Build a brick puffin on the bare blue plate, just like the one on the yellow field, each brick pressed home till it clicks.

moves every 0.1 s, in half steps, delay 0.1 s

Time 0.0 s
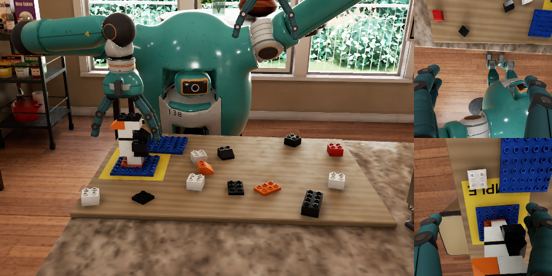C522 R450590484500600501600500492126t500425646i512574647m488574647e387542522 L534537524500600499400500507126t500575645i512426647m488426647e600506548

hold
R500492504
R502478511
R503470531
R503472559
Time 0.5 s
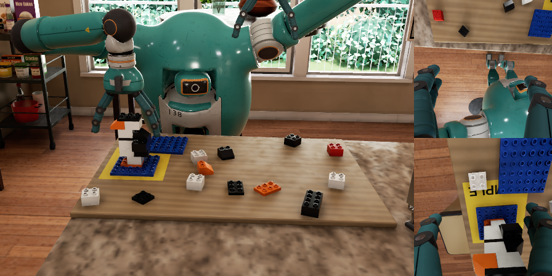C522 R450587486500600500600500492126t500425646i512574647m488574647e387541522 L534537524500600499400500507126t500575645i512426647m488426647e600506548

R503480571
R504486568
R503498552
R503510531
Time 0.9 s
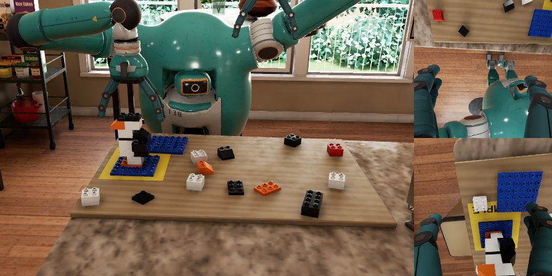C522 R451583500500600500600500492126t500425646i512574647m488574647e383538525 L534537524500600499400500507126t500575645i512426647m488426647e600506548

R501514513
hold
hold
hold
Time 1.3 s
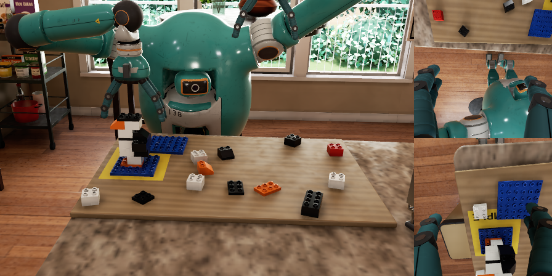C522 R451585503500600500600500492126t500425646i512574647m488574647e382539526 L534537524500600499400500507126t500575645i512426647m488426647e600506548

B505502506
B515508521
B526513535
B530515540
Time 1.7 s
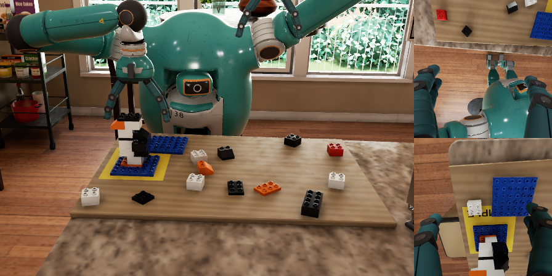C522 R456585499500600500600500496126t500425646i512574647m488574647e385539520 L538537523500600499400500503126t500575645i512426647m488426647e603506548

B524512530
hold
hold
hold
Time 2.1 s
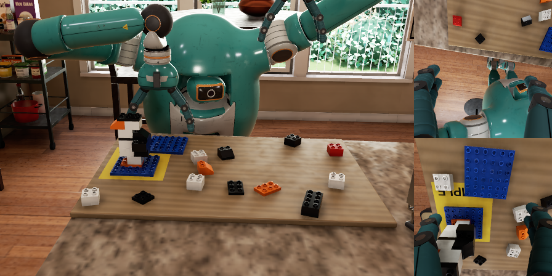C522 R469586486500600501600500503126t500425646i512574647m488574647e397539502 L549538516499600500400499496126t500575645i512426647m488426647e611506548

hold
hold
hold
hold
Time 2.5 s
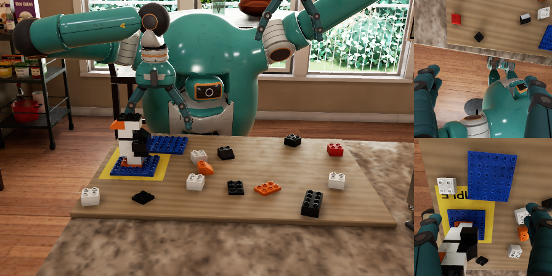C522 R468585488500600501600500502126t500425646i512574647m488574647e396539503 L548538517500600499400500496126t500575645i512426647m488426647e611506548

hold
hold
hold
hold
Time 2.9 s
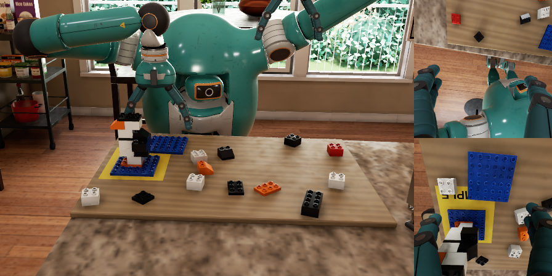C522 R468585488500600501600500502126t500425646i512574647m488574647e397539503 L547537518500600499400500496126t500575645i512426647m488426647e611506548

hold
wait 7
R500494500t500506500i500494500m500494500 L499492498t500494500i500506500m500506500
R500486500t500512500i500488500m500488500 L499486494500502500500t500488500i500512500m500512500
R500476500t500511500i500489500m500489500 L495498480500504500500t500489500i500511500m500511500e494506478
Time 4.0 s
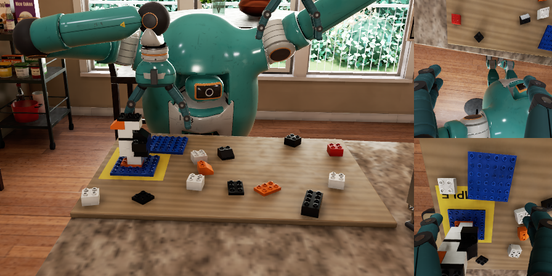C522 R468584488500600501600500502118t500432646i512567647m488567647e397538503 L547536517500600499400500497119t500569646i512433647m488433647e610506548

R500468500t500509499i500490499m500490499 L493518465500508500500t500491500i500511500m500511500
R500460500t500507500i500489500m500489500 L489534451500512500500t500493500i500511500m500511500
R499454498t500506500i500489500m500489500 L486540443500516500500t500494500i500511500m500511500
R499450494500498500500t500506500i500488500m500488500e506468506 L484546439500518500500t500494500i500511500m500511500e485506467
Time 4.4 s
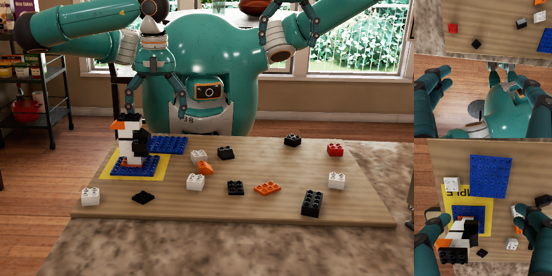C522 R468577488500600501600500502096t500441646i512555647m488555647e397536503 L545541509500600499400500503097t500559646i512445647m488445647e609508543

R497450483500496500500t500507500i500489500m500489500e506458510 L484546439500520500500t500494499i500511497m500511497e483504468
R493458465500494500500t500507500i500489500m500489500e507466508 L484546439498522501500t500493500i500511493m500511493e482508466
R490472450500492500500t500508500i500488500m500488500e508476505 L484548439498524501500t500492500i500512487m500512487e482514462
R489486443500490500500t500509500i500488500m500488500e510482501 L485548437500526500500t500491498i500512487m500512487e481518460
